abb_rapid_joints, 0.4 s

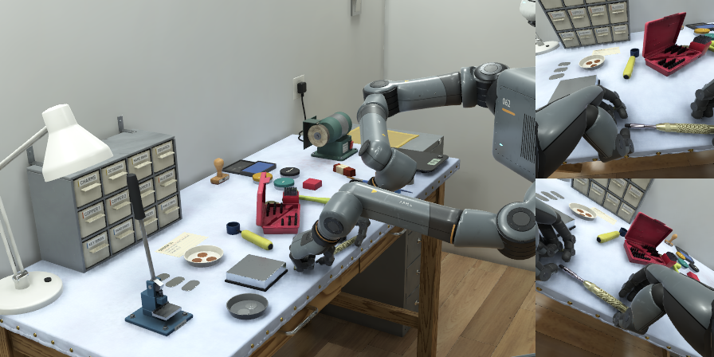R joints 75 39 -77 98 -132 98 -54, 538 -45 16, 10 9 -99, 64 -77 0, 31, tips 17 23 123, 26 69 125, 6 72 123, -13 40 66. L joints 48 32 -40 78 73 -63 16, 648 39 4, -33 -34 -88, -85 51 12, 7, tips 17 -30 108, 25 -63 109, 6 -44 75, -13 -40 66. Torso joints 549. Camera 1026 1453 760, -18 -92 -35, -98 20 -4
T_ROB_R: MoveAbsJ [75.2,39.4,-76.8,97.6,-132.3,97.7,-54.5], vmax, fine, tool0;
T_ROB_R: g_MoveTo 30.6;
T_ROB_R: Set_thumb [17.0,23.4,123.3];
T_ROB_R: Set_index [25.5,69.0,124.6];
T_ROB_R: Set_middle [5.6,72.1,122.9];
T_ROB_R: Set_ring [-13.1,40.0,66.0];
T_ROB_L: MoveAbsJ [48.4,32.2,-40.5,78.2,73.2,-63.3,16.5], vmax, fine, tool0;
T_ROB_L: g_MoveTo 7.1;
T_ROB_L: Set_thumb [17.0,-29.9,107.6];
T_ROB_L: Set_index [25.4,-63.2,108.8];
T_ROB_L: Set_middle [5.6,-43.8,74.6];
T_ROB_L: Set_ring [-13.1,-40.1,66.3];
Set_torso [548.5];

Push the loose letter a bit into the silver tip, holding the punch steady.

T_ROB_R: MoveAbsJ [75.4,39.7,-76.7,97.7,-132.0,97.7,-54.7], vmax, fine, tool0;
T_ROB_R: g_MoveTo 32.1;
T_ROB_R: Set_thumb [16.9,24.2,123.3];
T_ROB_R: Set_index [25.4,68.5,124.5];
T_ROB_R: Set_middle [5.6,76.0,126.4];
T_ROB_R: Set_ring [-13.1,39.8,66.6];
T_ROB_L: MoveAbsJ [51.6,34.4,-37.5,77.7,76.4,-67.9,15.7], vmax, fine, tool0;
T_ROB_L: g_MoveTo 16.1;
T_ROB_L: Set_thumb [17.0,-23.8,107.6];
T_ROB_L: Set_index [25.4,-69.2,108.8];
T_ROB_L: Set_middle [5.6,-43.8,74.5];
T_ROB_L: Set_ring [-13.2,-40.1,66.4];
